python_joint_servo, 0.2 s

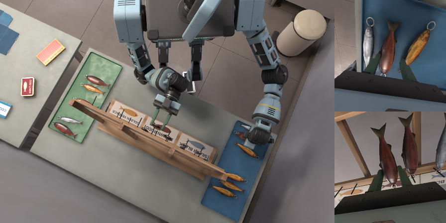R joints 45 -4 -39 127 -65 -85 36, 509 -153 354, 88 -48 -1, 48 88 1, 40. L joints 71 35 -48 72 54 -93 -94, 566 320 26, -2 1 -100, 88 -48 -2, 54. Torso joints 431. Base. Camera 658 -124 1447, -18 1 -98, 6 100 0
right.servo_j([0.783, -0.071, -0.686, 2.209, -1.138, -1.485, 0.630])
right.gripper.move(0.040)
left.servo_j([1.245, 0.605, -0.843, 1.261, 0.939, -1.617, -1.649])
left.gripper.move(0.054)
torso.move(0.431)
base.move(0.000, 0.000, 0.000)

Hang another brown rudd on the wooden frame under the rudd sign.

right.servo_j([0.790, -0.058, -0.668, 2.195, -1.117, -1.473, 0.642])
right.gripper.move(0.038)
left.servo_j([1.229, 0.617, -0.841, 1.296, 0.940, -1.620, -1.630])
